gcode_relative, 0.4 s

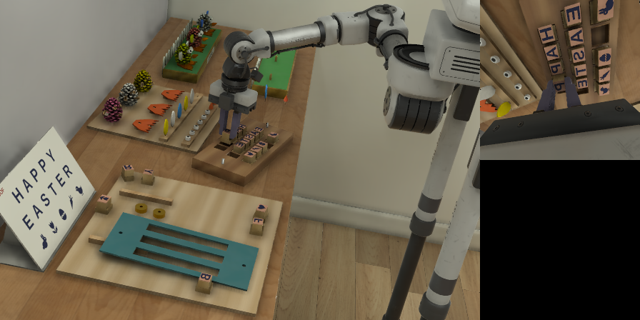R 632 -234 863, 0 0 -100, -95 32 0, 20. Base. Camera 466 1363 1661, 7 -88 -48, -98 -15 13

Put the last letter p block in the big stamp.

G91 G1 X0.6 Y0.6 Z-16.9 A0.0 B0.0 C0.5 S9.7
